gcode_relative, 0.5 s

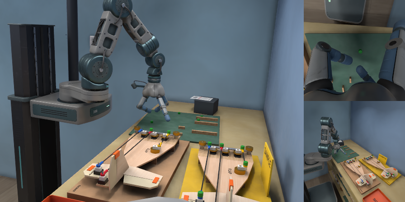R 385 150 854, 0 0 -100, 61 80 0, 20, tips 0 -19 128, 124 0 138, 0 20 127, -124 0 138. Base. Camera 848 -1126 1254, -34 91 -24, 93 35 4

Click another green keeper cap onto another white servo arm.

G91 G1 X-8.4 Y13.8 Z-28.7 A0.0 B0.0 C0.0 S19.5
